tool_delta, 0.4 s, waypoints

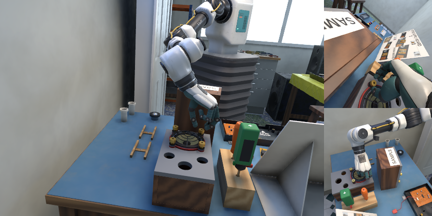R 149 301 648, 0 100 0, 99 0 -16, 21, tips 15 29 124, 23 65 125, 6 65 125, -10 40 66, -21 39 59. Base. Camera 456, 2 36 93, 100 -7 0

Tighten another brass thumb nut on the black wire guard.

R500503514500500500490t500504499i500499500m500498499r499500500l500501500 B500500500
